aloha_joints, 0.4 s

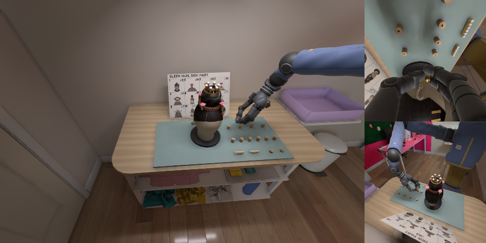R joints 112 38 -126 90 -50 49 -43, 793 -176 139, -28 51 -82, -95 -27 16, 0, tips 0 -11 176, 15 5 176, -15 19 178. Torso joints 583. Base. Camera 140 11 657, 73 15 -66, 20 -98 -1
[1.951, 0.664, -2.204, 1.569, -0.865, 0.852, -0.751, 0.00, 0.000, -0.011, 0.176, 0.015, 0.005, 0.176, -0.015, 0.019, 0.178, 0.583, 0.000, 0.000, 0.000]

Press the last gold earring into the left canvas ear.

[1.949, 0.551, -2.226, 1.525, -0.873, 0.865, -1.133, 0.00, 0.000, -0.005, 0.174, 0.015, 0.004, 0.175, -0.015, 0.009, 0.175, 0.584, 0.000, 0.000, 0.000]
